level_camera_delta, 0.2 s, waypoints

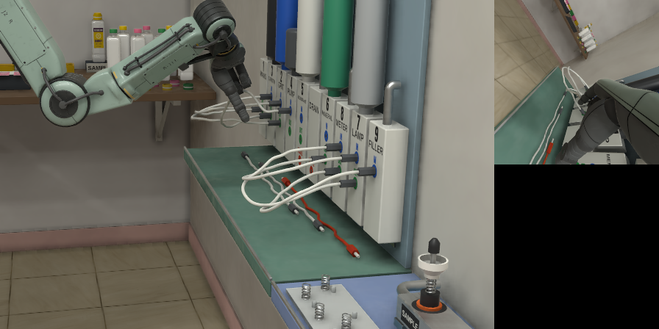R -11 365 1832, 40 91 14, -17 -8 98, 79, tips 20 -13 148, 20 118 150, 8 52 89, -13 48 79. Camera 552, 0 26 96, 100 -2 0

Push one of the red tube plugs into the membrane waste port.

R501499505500500500499t500500500i499499500m500501501r500500500
